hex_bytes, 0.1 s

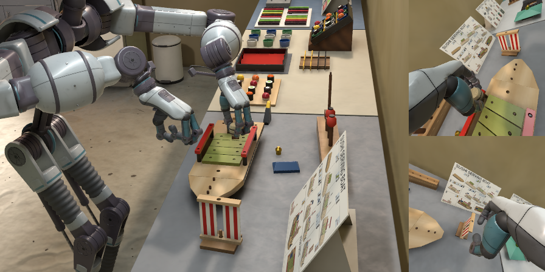R -112 714 1385, 1 100 0, 88 -1 -47, 16, tips 24 32 133, 26 84 135, 9 54 93. L 53 821 1678, 0 100 0, -58 0 82, 28, tips 21 -32 153, 34 -81 154, 8 -80 154. Base. Camera 1000, -3 45 89, 100 6 0

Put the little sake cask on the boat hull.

800800800800800800DD880080080080080080080080080090B78382B7FA81186DE2B800800800800800800800800800800800800
